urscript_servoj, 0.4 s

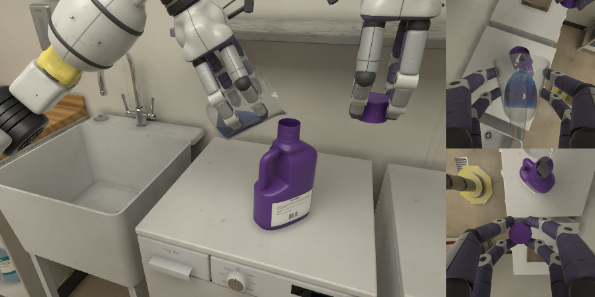R joints 118 15 -94 65 -66 104 -136, 769 -120 377, 0 0 -100, 99 13 0, 27, tips 30 -27 234, 29 26 234, -29 19 233, -29 -20 233. L joints 83 29 -46 93 -96 102 -92, 774 145 331, 25 -41 -88, -88 -47 -3, 106, tips 30 66 234, 29 -66 234, -29 -63 234, -29 63 234. Torso joints 581. Camera 151 -147 597, 76 43 -49, 48 -88 -2
servoj([2.0617, 0.2670, -1.6393, 1.1346, -1.1605, 1.8232, -2.3721]) # right
rq_move(221) # right
set_thumb([0.030, -0.027, 0.234]) # right
set_index([0.029, 0.026, 0.234]) # right
set_middle([-0.029, 0.019, 0.233]) # right
set_ring([-0.029, -0.020, 0.233]) # right
servoj([1.4561, 0.5005, -0.8050, 1.6281, -1.6730, 1.7796, -1.6116]) # left
rq_move(121) # left
set_thumb([0.030, 0.066, 0.234]) # left
set_index([0.029, -0.066, 0.234]) # left
set_middle([-0.029, -0.063, 0.234]) # left
set_ring([-0.029, 0.063, 0.234]) # left
set_torso([0.581])

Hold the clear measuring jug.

servoj([2.0510, 0.2762, -1.6433, 1.1579, -1.1654, 1.8074, -2.3625]) # right
rq_move(240) # right
set_thumb([0.027, -0.002, 0.224]) # right
set_index([0.038, -0.011, 0.216]) # right
set_middle([-0.022, 0.000, 0.225]) # right
set_ring([-0.020, 0.001, 0.224]) # right
servoj([1.4672, 0.4982, -0.8376, 1.6186, -1.6680, 1.7819, -1.6097]) # left
rq_move(140) # left
set_thumb([0.029, 0.053, 0.233]) # left
set_index([0.029, -0.044, 0.232]) # left
set_middle([-0.029, -0.043, 0.231]) # left
set_ring([-0.029, 0.042, 0.232]) # left
set_torso([0.594])
